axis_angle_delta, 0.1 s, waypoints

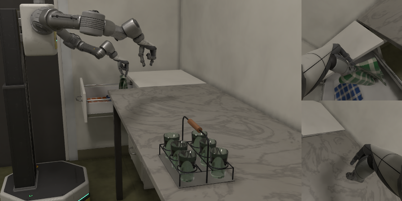R 618 -263 1022, 0 0 -100, 96 29 0, 17, tips 15 27 134, 16 74 136, 7 47 80, -11 43 71. L 583 283 860, 3 0 -100, -100 -3 -3, 0, tips 18 -46 134, 21 -61 136, 7 -48 68, -11 -47 60. Base. Camera 145 -2074 1319, 25 93 -26, 96 -26 0

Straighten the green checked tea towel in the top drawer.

right position: 0.0 0.0 0.1; gripper: 1.8; thumb: 0.0 0.0 0.0; index: 0.0 0.1 0.0; middle: 0.0 0.0 0.0; ring: 0.0 0.0 0.0
left position: 0.0 0.0 0.0; rotation: 0.02 0.90 -0.44 0.4; thumb: 0.1 -1.6 -0.7; index: -0.1 2.0 -0.8; middle: 0.0 0.0 0.0; ring: 0.0 0.0 0.0
base: 0.0 0.1 0.0
